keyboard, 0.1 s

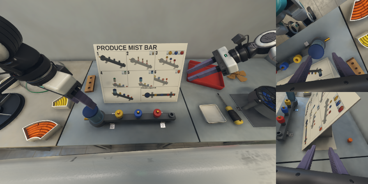R 283 349 368, -68 72 13, 18 -1 98, 45. L -213 321 181, 9 99 10, -93 5 36, 70. Base. Head -3 54. Camera 484, 0 81 59, 100 0 0

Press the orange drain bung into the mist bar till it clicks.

R> a3 f8 w21 L> a4 r1 w5 q10 l3
